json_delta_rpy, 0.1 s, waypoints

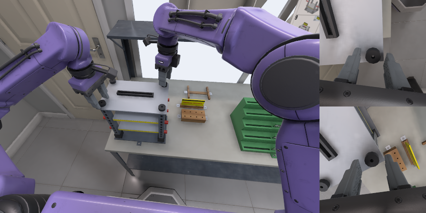R 545 28 308, 0 3 -100, 94 -33 -1, 43. L 412 259 299, 0 0 -100, -97 26 0, 43. Base. Head 6 52. Camera 126 9 652, 62 6 -78, 10 -99 0

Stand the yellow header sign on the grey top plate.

{"right": {"position": {"x": 3.6, "y": -13.7, "z": 13.0}, "rotation": {"roll": 9.1, "pitch": -0.5, "yaw": -4.4}}, "left": {"position": {"x": -0.7, "y": -0.8, "z": 20.4}, "rotation": {"roll": 0.1, "pitch": 0.0, "yaw": 0.3}}, "head": {"pan": -0.4, "tilt": -0.7}}
